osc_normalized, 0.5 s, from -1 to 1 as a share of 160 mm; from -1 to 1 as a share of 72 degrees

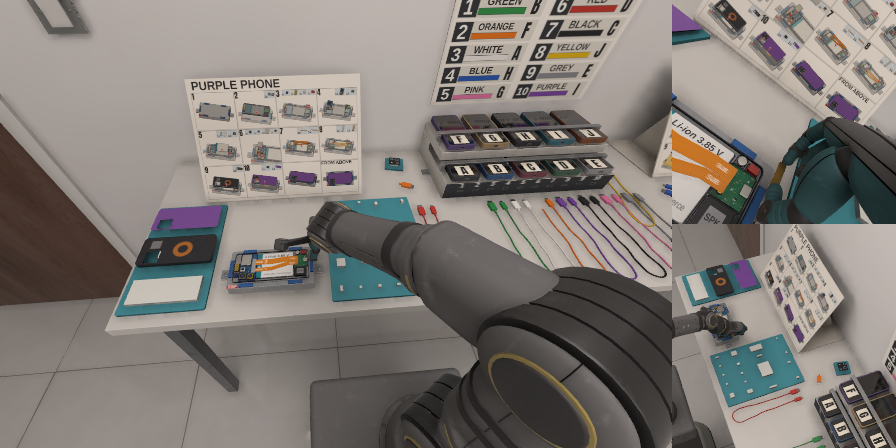R 415 168 39, 0 17 -99, 100 -7 -1, 14, tips 14 20 91, 14 57 92, 5 37 58. Base. Head -5 48. Camera 18 152 555, 67 -6 -74, -9 -100 0

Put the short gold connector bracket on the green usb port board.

[-0.089, 0.153, -0.047, -0.003, 0.004, 0.000, 0.74, 0.000, 0.000, 0.000, 0.000, 0.000, 0.000, 0.000, 0.000, 0.000, 0.000, 0.000, 0.000, 0.000, 0.000]
